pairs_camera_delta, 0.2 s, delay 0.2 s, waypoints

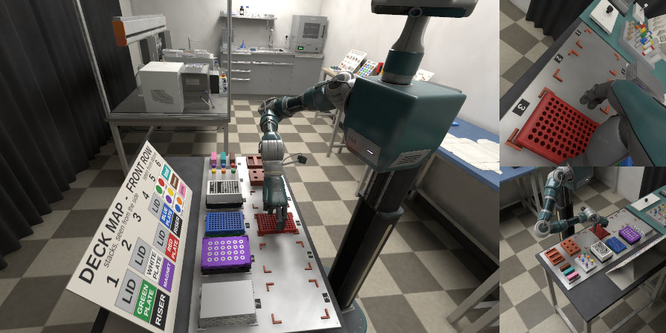R 92 167 796, -5 84 55, 11 55 -83, 82, tips 15 -1 125, 23 96 126, 7 97 126, -10 42 56, -22 42 51. Base. Camera 613, 5 -83 -55

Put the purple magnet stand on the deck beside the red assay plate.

position x=-22 y=-16 z=-38 rotation rx=+0.0 ry=+0.4 rz=+0.3 grip=+5 thumb thumb_x=+0 thumb_y=-3 thumb_z=+0 index index_x=+0 index_y=+2 index_z=+0 middle middle_x=+0 middle_y=+1 middle_z=+0 ring ring_x=+0 ring_y=-1 ring_z=+3 little little_x=+0 little_y=-1 little_z=+3 | base forward=+0 left=-1 turn_left=+0.0
